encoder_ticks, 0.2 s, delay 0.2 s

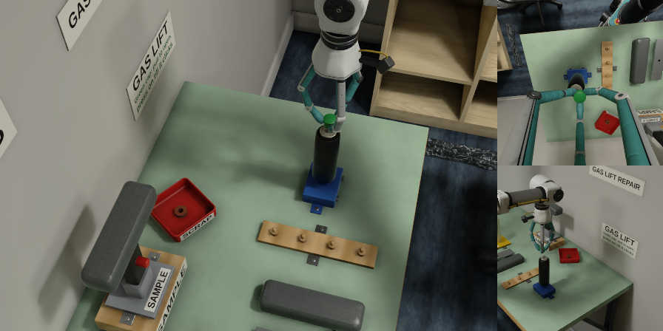R joints 127 24 -118 77 -58 86 125, 591 -60 241, -1 0 -100, -15 99 0, 17, tips 0 -15 199, 11 7 199, -14 8 199. Torso joints 294. Camera -22 435 1160, 53 -27 -80, -50 -87 -3
3498,2320,705,2920,1388,3021,3474,17,0,-15,199,11,7,199,-14,8,199,294

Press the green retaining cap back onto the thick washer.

3490,2318,701,2906,1380,3016,3462,1,0,-6,197,-1,0,195,-2,2,194,294
